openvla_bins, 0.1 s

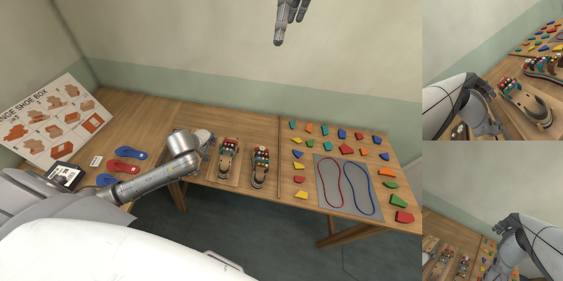R 139 -228 356, 0 62 78, 41 -72 57, 104, tips 9 -10 133, 25 112 135, 7 113 135, -11 113 131. L -13 41 782, 11 55 83, -45 77 -45, 53, tips 13 -16 134, 25 -87 136, 7 -83 136, -11 -43 71. Base. Head 24 52. Camera 762, 0 -62 -79

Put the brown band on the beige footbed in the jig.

128 128 128 128 128 128 255 128 128 128 128 128 128 128 128 128 128 128 128 118 131 126 127 121 124 99 128 127 128 128 126 128 128 131 128 128 128 128 128 128 128 128 128
